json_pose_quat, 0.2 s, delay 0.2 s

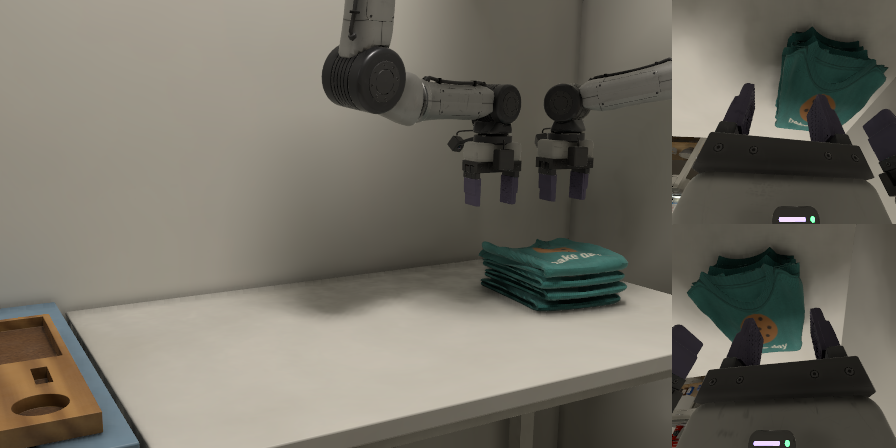R 153 -218 181, 1 0 -100, -7 -100 0, 59. L 169 -59 180, 0 0 -100, -7 -100 0, 66. Base. Camera -984 816 385, 89 -43 -18, -43 -90 0
{"right": {"position": [0.153, -0.218, 0.181], "rotation": [0.001, -0.999, 0.034, -0.003], "gripper": 0.059}, "left": {"position": [0.169, -0.059, 0.180], "rotation": [0.001, -0.999, 0.034, -0.002], "gripper": 0.066}, "base": [0.000, 0.000, 0.000]}

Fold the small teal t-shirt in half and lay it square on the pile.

{"right": {"position": [0.152, -0.208, 0.231], "gripper": 0.094}, "left": {"position": [0.168, -0.042, 0.230], "rotation": [0.001, -0.999, 0.034, 0.000], "gripper": 0.094}}
